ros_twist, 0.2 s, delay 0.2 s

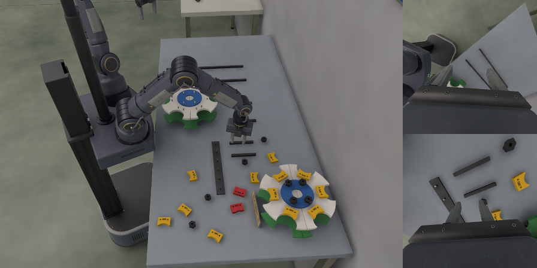R 483 -390 928, -1 1 -100, 75 -66 -1, 41. L 365 386 1222, 0 0 -100, 92 39 0, 81. Base. Camera -81 -1185 2036, 29 61 -74, 90 -44 -1

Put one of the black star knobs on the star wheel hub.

right_twist: {linear: {x: 0.010, y: -0.074, z: -0.079}, angular: {x: -0.01, y: 0.02, z: -0.07}}
right_gripper: {position: 0.041}
left_twist: {linear: {x: 0.000, y: -0.002, z: 0.001}, angular: {x: 0.00, y: 0.00, z: 0.00}}
left_gripper: {position: 0.081}
cmd_vel: {linear: {x: 0.000, y: 0.000}, angular: {z: 0.00}}
